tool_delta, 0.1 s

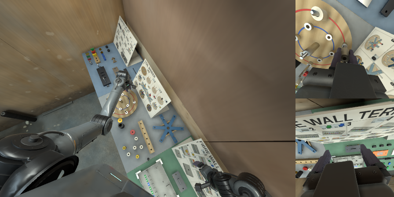R 314 742 -161, 0 100 0, 52 0 -86, 94. L -173 855 436, 0 100 0, 70 0 72, 24. Base. Head 29 68. Camera 969, 0 93 38, 100 0 0

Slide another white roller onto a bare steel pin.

R500500500 L500500525500500500477 E499500
